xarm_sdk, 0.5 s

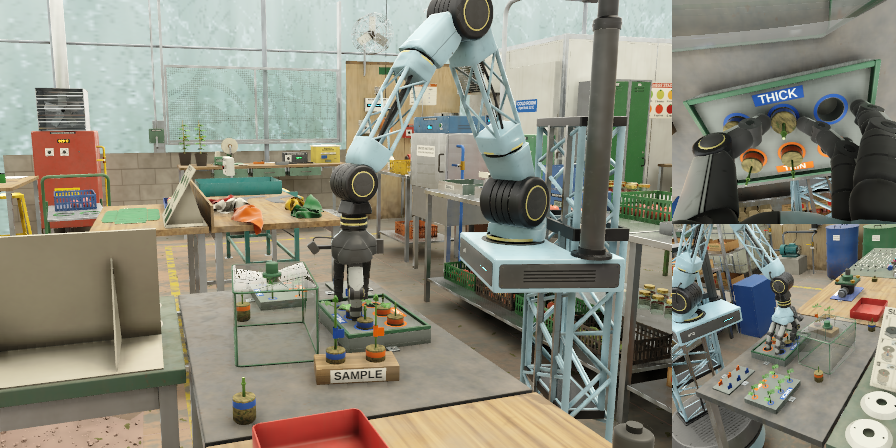R 495 264 56, 0 0 -100, 4 -100 0, 34, tips 0 -30 176, 30 95 176, 0 27 178, -30 94 176. Base. Camera 549 1517 451, -1 -99 -16, -100 1 -1
arm.set_servo_cartesian([495.0, 264.2, 56.1, -179.9, 0.2, 2.2])
arm.set_gripper_position(188)
arm.move_thumb(0.0, -30.0, 176.1)
arm.move_index(30.3, 94.8, 175.9)
arm.move_middle(0.0, 27.1, 178.4)
arm.move_ring(-30.3, 94.2, 176.0)
base.move(0.0, 0.0, 0.0)

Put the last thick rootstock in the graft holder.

arm.set_servo_cartesian([495.2, 264.5, 68.9, -179.9, 0.2, 2.2])
arm.set_gripper_position(257)
arm.move_thumb(0.0, -35.8, 176.1)
arm.move_index(30.3, 114.9, 164.6)
arm.move_middle(0.0, 32.8, 178.4)
arm.move_ring(-30.3, 115.9, 163.6)
base.move(0.1, 0.0, 0.0)
